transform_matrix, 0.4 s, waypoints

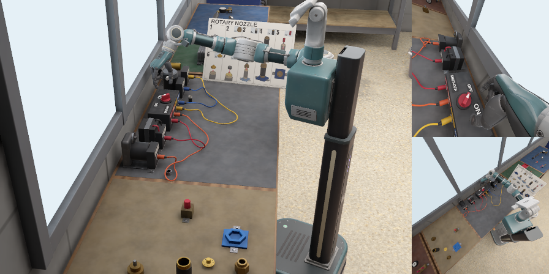R 671 118 158, -17 7 -98, 41 91 0, 37, tips 15 11 124, 15 83 125, 7 43 74, -10 40 66, -21 39 60. Base. Camera -463 1843 1128, 40 -75 -52, -88 -47 0
matrix: -0.896 0.410 -0.169 0.671 0.403 0.912 0.072 0.118 0.184 -0.004 -0.983 0.158; gripper: 0.037; thumb: 0.015 0.011 0.124; index: 0.015 0.083 0.125; middle: 0.007 0.043 0.074; ring: -0.010 0.040 0.066; little: -0.021 0.039 0.060
base: 0.000 0.000 0.000

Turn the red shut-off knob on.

matrix: -0.904 0.394 -0.167 0.654 0.388 0.919 0.068 0.135 0.180 -0.003 -0.984 0.143; index: 0.015 0.084 0.125; little: -0.021 0.039 0.059
base: 0.000 0.000 -0.001
